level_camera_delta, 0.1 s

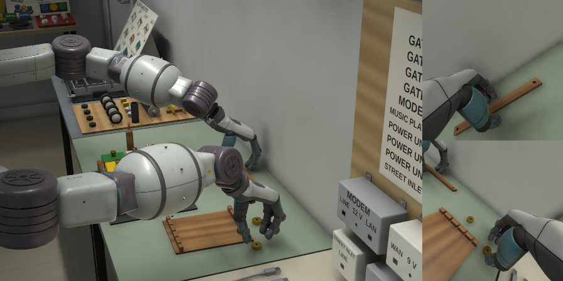R 93 811 1297, 0 100 0, 87 0 49, 33, tips 21 31 153, 34 85 154, 9 85 154. L 71 834 1721, 0 100 0, -95 0 -32, 41, tips 22 -27 153, 34 -89 154, 9 -88 155. Base. Camera 1708, -1 40 92, 100 2 0

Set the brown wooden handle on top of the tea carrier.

R500500500500500500501t500500500i500500500m500500500 L500504500500500500501t500500501i500499500m500500500 B500500500
